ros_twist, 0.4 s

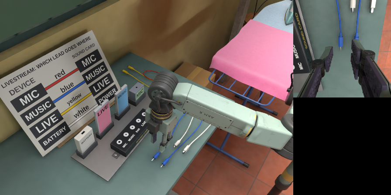R 432 532 90, 0 0 -100, -98 -20 0, 32. Base. Camera 61 892 810, 55 -45 -71, -63 -78 1

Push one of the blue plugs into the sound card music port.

twist: {linear: {x: 0.013, y: -0.014, z: -0.135}, angular: {x: 0.01, y: 0.02, z: -0.02}}
gripper: {position: 0.027}
cmd_vel: {linear: {x: 0.000, y: 0.000}, angular: {z: 0.000}}
